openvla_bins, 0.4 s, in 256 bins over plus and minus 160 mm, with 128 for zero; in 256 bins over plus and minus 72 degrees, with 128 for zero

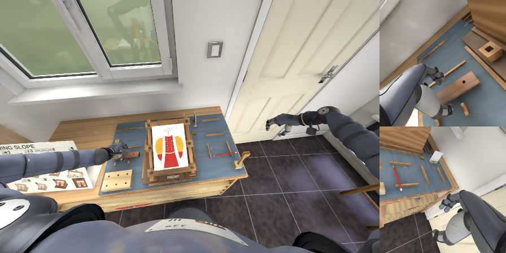R 469 27 702, 0 61 79, -74 -53 41, 49, tips 15 15 124, 23 79 126, 6 79 125, -10 40 67, -21 39 60. L -405 171 781, 0 62 79, 13 78 -61, 54, tips 15 -12 124, 24 -81 126, 6 -82 126, -10 -40 63, -22 -39 57. Base. Head 6 52. Camera 1557, 0 -61 -79

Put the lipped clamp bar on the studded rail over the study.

128 128 128 128 128 128 131 128 128 128 128 128 128 128 128 128 128 128 128 128 128 128 128 130 129 128 128 128 99 128 120 128 128 136 128 128 137 128 128 128 130 129 128 129 128 128 128 128 128
